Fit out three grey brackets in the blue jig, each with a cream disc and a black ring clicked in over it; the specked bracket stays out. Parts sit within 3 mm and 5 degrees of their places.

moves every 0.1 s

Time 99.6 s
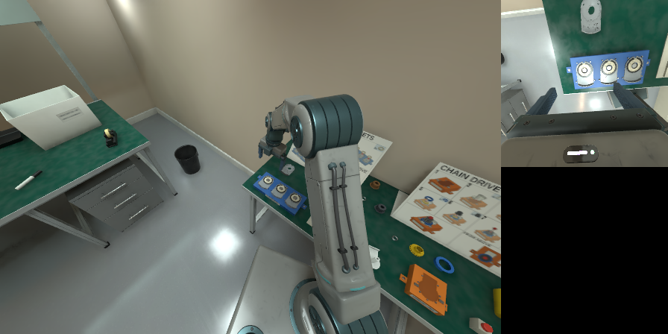C550 R527649384500600500575500434110e534544311

done
